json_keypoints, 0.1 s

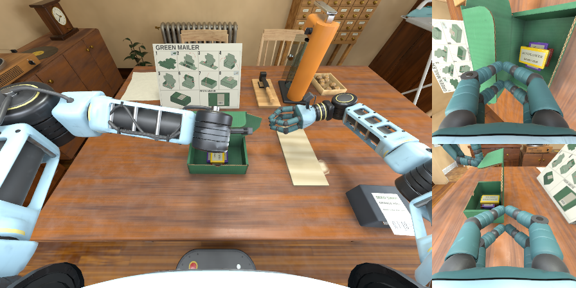R 553 -213 145, 0 94 -34, 100 0 0, 0, tips 19 -5 131, 19 9 130, -19 8 131, -19 -5 130. L 473 -4 185, 68 -4 -73, -73 -1 -68, 0, tips 19 4 130, 19 -8 131, -19 -6 130, -19 7 130. Base. Head 0 52. Camera 129 -3 557, 62 0 -79, 0 -100 0
{"right": {"points": [552.3, -325.8, 185.7, 542.7, -212.9, 144.8, 562.7, -213.0, 144.8], "thumb": [18.6, -4.6, 130.5], "index": [18.6, 8.7, 130.4], "middle": [-18.6, 8.3, 130.6], "ring": [-18.6, -5.0, 130.4]}, "left": {"points": [391.3, 0.7, 272.8, 465.3, -4.4, 177.9, 480.0, -4.3, 191.4], "thumb": [18.5, 4.2, 130.5], "index": [18.6, -8.4, 131.2], "middle": [-18.6, -6.0, 130.3], "ring": [-18.6, 6.8, 130.3]}, "base": [0.0, 0.0, 0.000], "head": [0.001, 0.902]}

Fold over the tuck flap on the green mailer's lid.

{"right": {"points": [552.3, -325.0, 185.9, 542.6, -212.2, 144.9, 562.9, -212.2, 144.9], "thumb": [18.6, -2.7, 129.7], "index": [18.6, 5.1, 128.5], "middle": [-18.6, 5.1, 129.5], "ring": [-18.6, -1.7, 128.8]}, "left": {"points": [387.3, 48.6, 297.3, 449.9, 22.5, 197.7, 466.0, 23.7, 209.5], "thumb": [18.5, 1.9, 129.3], "index": [18.6, -4.2, 129.1], "middle": [-18.6, -2.2, 128.5], "ring": [-18.6, 3.8, 129.3]}}
